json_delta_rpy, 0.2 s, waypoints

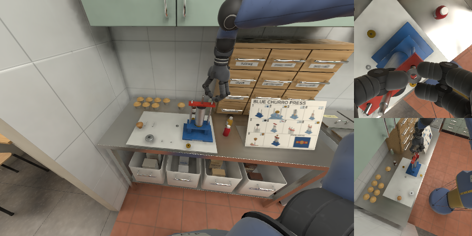R 638 -355 296, 0 -1 -100, -92 -40 1, 8, tips 0 -17 159, 15 14 160, -15 13 160. Base. Head -14 40. Camera 137 -27 632, 74 -18 -65, -24 -97 0

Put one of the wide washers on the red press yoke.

{"arm": {"position": {"x": 0.7, "y": -0.5, "z": -7.2}, "rotation": {"roll": 0.3, "pitch": 0.1, "yaw": 0.1}, "grip": 0.00, "thumb": {"thumb_x": 0.0, "thumb_y": 4.4, "thumb_z": -2.7}, "index": {"index_x": 0.0, "index_y": -3.3, "index_z": -1.6}, "middle": {"middle_x": 0.0, "middle_y": -3.4, "middle_z": -1.7}}, "base": {"forward": 0.1, "left": 0.0, "turn_left": 0.0}}
